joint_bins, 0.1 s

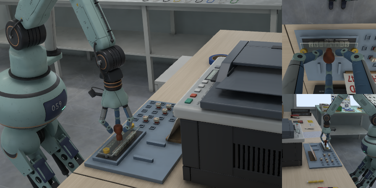R joints 17 33 110 4 31 -78, 424 -136 95, -2 0 -100, 52 85 -1, 39, tips 0 -28 147, 24 14 147, -24 14 146. Torso joints 272. Base. Camera 1126 -1231 811, -44 80 -42, 89 44 -9

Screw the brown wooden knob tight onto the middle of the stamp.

128 128 128 127 129 85 70 128 128 128 128 128 128 128 128 128 128 128 128 128
